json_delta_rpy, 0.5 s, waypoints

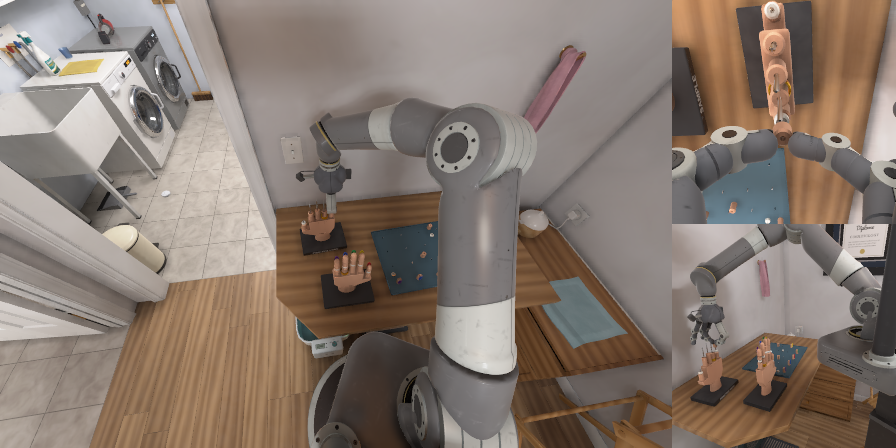R 533 392 225, 2 1 -100, 91 40 3, 8, tips 0 -17 158, 30 100 174, 0 14 160, -30 109 170. Base. Head 20 54. Camera 9 182 879, 55 20 -81, 34 -94 0

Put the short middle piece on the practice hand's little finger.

{"arm": {"position": {"x": -0.1, "y": 0.5, "z": -15.3}, "grip": 0.00, "thumb": {"thumb_x": 0.0, "thumb_y": 1.9, "thumb_z": -0.9}, "index": {"index_x": 0.0, "index_y": 0.7, "index_z": 0.1}, "middle": {"middle_x": 0.0, "middle_y": -3.1, "middle_z": -2.0}, "ring": {"ring_x": 0.0, "ring_y": 1.0, "ring_z": -1.0}}}
